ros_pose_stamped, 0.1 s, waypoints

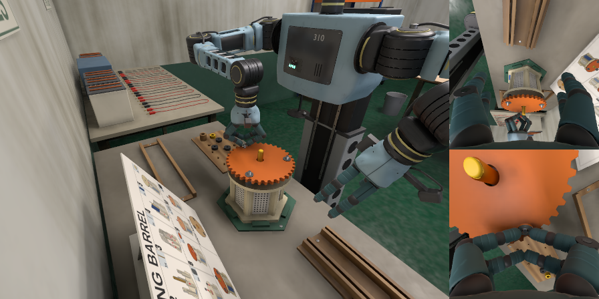R 349 15 167, 0 1 -100, 87 -50 -1, 10, tips 19 -11 109, 19 15 108, -19 7 108, -19 -6 108. L 318 331 215, 7 -42 -91, 98 17 0, 112, tips 19 66 131, 19 -66 131, -19 -66 131, -19 66 131. Base. Camera 704 511 538, -42 -73 -54, -86 50 -1
right_pose: {position: {x: 0.3485, y: 0.0148, z: 0.1666}, orientation: {x: -0.865, y: -0.501, z: -0.001, w: 0.007}}
right_gripper: {position: 0.0099}
right_thumb: {thumb_x: 0.0186, thumb_y: -0.0114, thumb_z: 0.1088}
right_index: {index_x: 0.0186, index_y: 0.0147, index_z: 0.1082}
right_middle: {middle_x: -0.0186, middle_y: 0.0068, middle_z: 0.1081}
right_ring: {ring_x: -0.0186, ring_y: -0.0062, ring_z: 0.1078}
left_pose: {position: {x: 0.3183, y: 0.3305, z: 0.2148}, orientation: {x: 0.627, y: 0.748, z: -0.139, w: 0.166}}
left_gripper: {position: 0.1117}
left_thumb: {thumb_x: 0.0187, thumb_y: 0.0663, thumb_z: 0.1311}
left_index: {index_x: 0.0186, index_y: -0.0661, index_z: 0.1309}
left_middle: {middle_x: -0.0186, middle_y: -0.0662, middle_z: 0.1313}
left_ring: {ring_x: -0.0186, ring_y: 0.0664, ring_z: 0.1310}
base: {forward: 0.0000, left: 0.0000, turn_left: 0.000}

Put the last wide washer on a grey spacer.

right_pose: {position: {x: 0.3482, y: 0.0148, z: 0.1626}, orientation: {x: -0.866, y: -0.500, z: -0.003, w: 0.000}}
right_gripper: {position: 0.0000}
right_thumb: {thumb_x: 0.0187, thumb_y: -0.0091, thumb_z: 0.1075}
right_index: {index_x: 0.0186, index_y: 0.0109, index_z: 0.1062}
right_middle: {middle_x: -0.0186, middle_y: 0.0048, middle_z: 0.1068}
right_ring: {ring_x: -0.0186, ring_y: -0.0043, ring_z: 0.1063}
left_pose: {position: {x: 0.3183, y: 0.3305, z: 0.2148}, orientation: {x: 0.626, y: 0.749, z: -0.138, w: 0.164}}
left_thumb: {thumb_x: 0.0187, thumb_y: 0.0657, thumb_z: 0.1310}
left_index: {index_x: 0.0186, index_y: -0.0662, index_z: 0.1309}
left_middle: {middle_x: -0.0186, middle_y: -0.0663, middle_z: 0.1315}
left_ring: {ring_x: -0.0186, ring_y: 0.0663, ring_z: 0.1311}
base: {forward: -0.0003, left: -0.0001, turn_left: 0.000}
